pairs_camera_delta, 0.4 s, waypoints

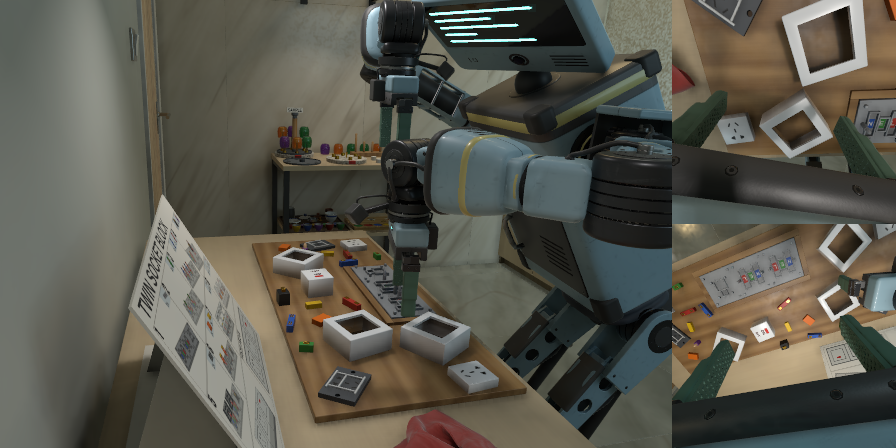R 103 -144 957, -4 96 28, 15 28 -95, 109. L 107 109 840, -3 96 27, 0 -27 96, 110. Base. Camera 460, 3 -96 -28

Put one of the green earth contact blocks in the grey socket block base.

R: position x=+0 y=+26 z=+65 rotation rx=-0.4 ry=+10.4 rz=+3.1 grip=-69 | L: position x=-71 y=+5 z=+8 rotation rx=-0.2 ry=-0.1 rz=+0.3 grip=-69 | base forward=+0 left=+0 turn_left=+0.0
